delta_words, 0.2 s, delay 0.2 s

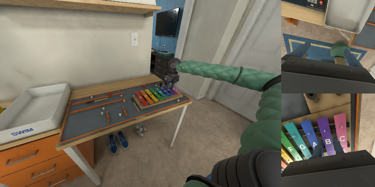R 242 410 669, 0 100 0, 92 1 40, 33. L -657 154 204, 0 100 0, 92 0 40, 110. Base. Head -24 34. Camera 1225, 0 56 83, 100 0 0

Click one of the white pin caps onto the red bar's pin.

R left 3 up 22 near 1 tipaway 0 L right 0 B500500500
